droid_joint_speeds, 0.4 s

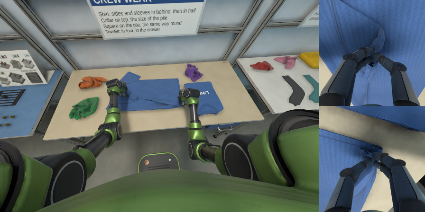R joints 6 5 98 17 -67 153, 562 -243 839, 0 0 -100, -94 -33 0, 0, tips 0 -7 146, 12 9 146, -12 8 147. L joints 4 27 68 15 -57 157, 695 242 840, 0 0 -100, 97 -26 0, 0, tips 0 9 145, 12 -2 147, -12 -1 145. Torso joints 650. Base. Head -6 60. Camera 101 -7 1639, 49 -5 -87, -10 -100 0

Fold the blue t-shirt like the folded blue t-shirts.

[0.00, -0.01, 0.02, 0.00, -0.01, 0.00, 1.00, 0.000, 0.000, 0.000, 0.000, 0.000, 0.000, 0.000, 0.000, 0.000, 0.00, -0.03, 0.12, -0.01, -0.09, 0.03, 1.00, 0.000, 0.000, 0.000, 0.000, 0.000, 0.000, 0.000, 0.000, 0.000, 0.000, 0.000, 0.000, 0.000, 0.00, 0.00]
